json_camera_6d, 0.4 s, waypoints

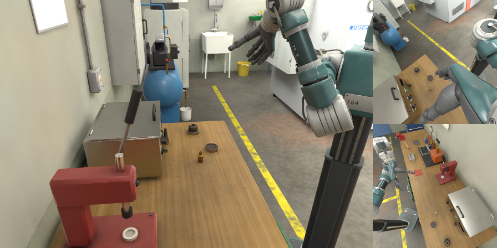R 179 -234 863, -68 45 58, 66 2 75, 96, tips 15 -12 123, 21 106 124, 4 106 125, -13 107 122, -28 104 102. Camera 709, -1 -90 -44
{"arm": {"position": [0.179, -0.234, 0.863], "rotation": [-0.326, -0.893, 0.311, 0.660, 0.020, 0.751], "gripper": 0.096, "thumb": [0.015, -0.012, 0.123], "index": [0.021, 0.106, 0.124], "middle": [0.004, 0.106, 0.125], "ring": [-0.013, 0.107, 0.122], "little": [-0.028, 0.104, 0.102]}}

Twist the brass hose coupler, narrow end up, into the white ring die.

{"arm": {"position": [0.180, -0.143, 0.907], "rotation": [-0.325, -0.893, 0.311, 0.660, 0.021, 0.751], "gripper": 0.096, "thumb": [0.015, -0.012, 0.123], "index": [0.021, 0.106, 0.124], "middle": [0.004, 0.106, 0.125], "ring": [-0.013, 0.107, 0.122], "little": [-0.028, 0.104, 0.102]}}
